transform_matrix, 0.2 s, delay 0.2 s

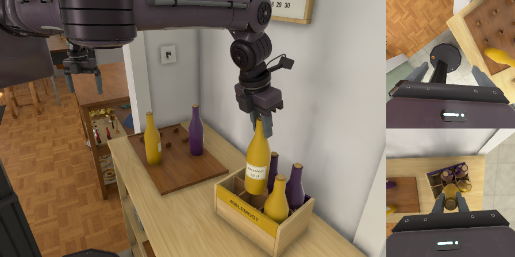R 395 -600 331, 24 -9 -97, -32 -95 0, 28. L 305 108 304, 0 0 -100, 49 -87 0, 110. Base. Camera -168 -887 660, 65 60 -47, 67 -74 -3
right matrix: 0.915 -0.324 0.243 0.395 -0.312 -0.946 -0.087 -0.600 0.257 0.003 -0.966 0.331; gripper: 0.028
left matrix: 0.869 0.495 -0.005 0.305 0.495 -0.869 0.002 0.108 -0.003 -0.004 -1.000 0.304; gripper: 0.110
base: 0.000 0.000 0.000

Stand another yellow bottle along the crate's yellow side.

right matrix: 0.916 -0.324 0.238 0.394 -0.311 -0.946 -0.091 -0.599 0.255 0.009 -0.967 0.307; gripper: 0.000
left matrix: 0.869 0.494 -0.004 0.305 0.494 -0.869 0.000 0.108 -0.004 -0.002 -1.000 0.304
